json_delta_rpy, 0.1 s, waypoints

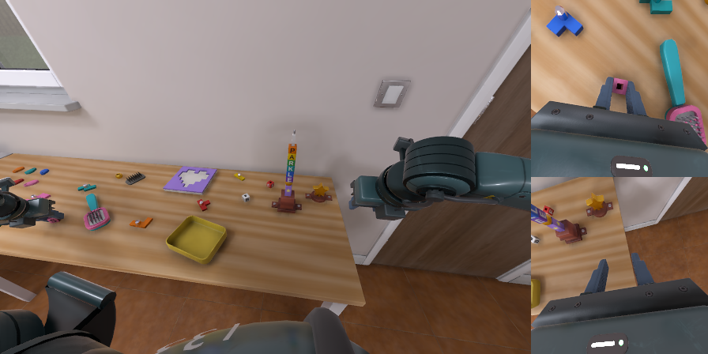R 451 -119 194, 51 5 -86, 13 -99 2, 42. L 293 832 19, 41 33 -85, 61 -80 -1, 23. Base. Head 16 38. Camera 113 24 497, 76 22 -61, 28 -96 0

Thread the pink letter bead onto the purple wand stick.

{"right": {"position": {"x": -0.2, "y": 0.8, "z": -0.1}, "rotation": {"roll": 0.2, "pitch": 0.2, "yaw": 0.0}}, "left": {"position": {"x": 2.9, "y": -7.3, "z": 37.6}, "rotation": {"roll": -0.2, "pitch": -0.5, "yaw": 0.8}, "grip": 0.19}, "base": {"forward": 0.1, "left": -0.1, "turn_left": 0.0}, "head": {"pan": -0.3, "tilt": 0.0}}
